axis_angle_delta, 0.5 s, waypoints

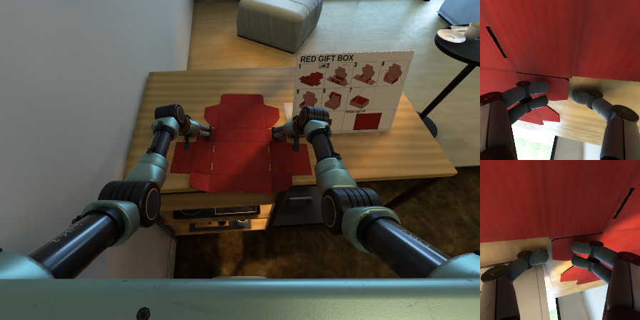R 690 -181 826, 42 19 -89, -7 98 18, 31, tips 0 -24 129, 12 23 130, -12 24 131. L 698 166 826, 41 -21 -89, 10 98 -18, 31, tips 0 24 129, 12 -24 130, -12 -24 131. Base. Head 0 57. Camera 122 0 1533, 54 0 -84, 0 -100 0

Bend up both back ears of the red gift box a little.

right position: -0.3 1.0 -0.4; rotation: -0.13 0.98 -0.14 0.4; gripper: 3.1; thumb: 0.0 0.0 0.1; index: 0.0 0.0 0.1; middle: 0.0 0.0 0.0
left position: -0.3 -1.0 -0.4; rotation: -0.08 1.00 -0.03 0.3; gripper: 3.2; thumb: 0.0 0.0 0.0; index: 0.0 0.1 0.1; middle: 0.0 0.0 0.0
base: 0.0 0.0 0.0
